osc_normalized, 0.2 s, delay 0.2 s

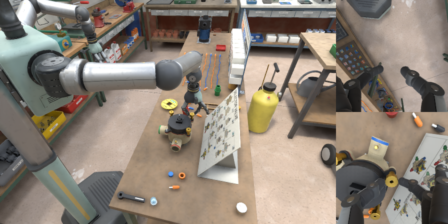R 577 -400 163, 0 0 -100, 83 -56 0, 25, tips 0 -23 145, 23 85 142, 0 20 146, -23 83 143. L 455 302 285, 0 1 -100, -1 100 1, 32, tips 0 26 145, 23 -103 129, 0 -24 147, -23 -100 131. Base. Camera -65 -874 857, 52 55 -65, 69 -72 -5

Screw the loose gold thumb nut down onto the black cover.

[-0.005, -0.001, 0.000, 0.001, 0.002, 0.151, 0.50, 0.000, 0.000, 0.000, 0.000, 0.022, -0.018, 0.000, 0.002, 0.007, 0.000, 0.045, -0.036, 0.000, 0.000, 0.000, 0.000, 0.000, 0.000, 0.49, 0.000, 0.000, 0.000, 0.000, 0.000, 0.000, 0.000, 0.000, 0.000, 0.000, 0.000, 0.000, 0.000, 0.000, 0.000]
